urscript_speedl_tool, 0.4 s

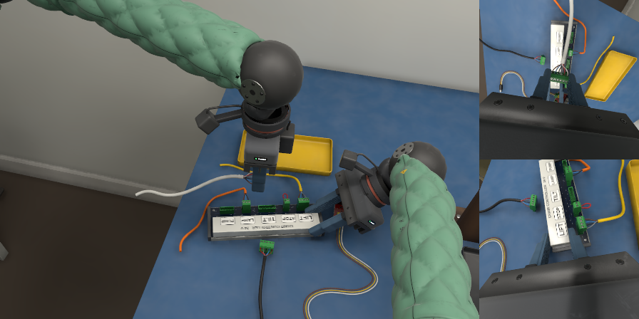R 149 699 459, -72 70 -4, -6 0 100, 34. L 39 569 460, -2 100 0, 11 0 99, 30. Camera 728, 1 75 66, 100 -1 0

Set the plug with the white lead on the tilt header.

speedl(in_tool([0.000, 0.000, 0.000, 0.00, 0.00, 0.00]), a=5) # right
rq_move(253) # right
speedl(in_tool([-0.011, 0.025, 0.014, 0.00, -0.01, 0.71]), a=5) # left
rq_move(255) # left
